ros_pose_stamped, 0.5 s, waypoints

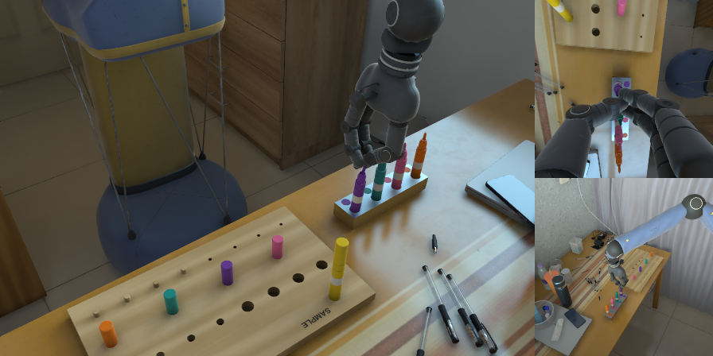R 864 68 145, -10 -9 -99, -99 -3 11, 0, tips 0 -4 174, 15 0 175, -15 5 176. Base. Camera 1369 -461 686, -65 42 -64, 54 84 0
pose: {position: {x: 0.8642, y: 0.0684, z: 0.1453}, orientation: {x: 0.719, y: -0.692, z: -0.008, w: 0.067}}
gripper: {position: 0.0000}
thumb: {thumb_x: 0.0000, thumb_y: -0.0037, thumb_z: 0.1738}
index: {index_x: 0.0152, index_y: 0.0005, index_z: 0.1746}
middle: {middle_x: -0.0152, middle_y: 0.0052, middle_z: 0.1765}
base: {forward: 0.0000, left: 0.0000, turn_left: 0.000}

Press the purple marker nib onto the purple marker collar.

pose: {position: {x: 0.8645, y: 0.0680, z: 0.1369}, orientation: {x: 0.719, y: -0.692, z: -0.008, w: 0.067}}
thumb: {thumb_x: 0.0000, thumb_y: 0.0071, thumb_z: 0.1691}
index: {index_x: 0.0152, index_y: -0.0046, index_z: 0.1732}
middle: {middle_x: -0.0152, middle_y: -0.0044, middle_z: 0.1726}
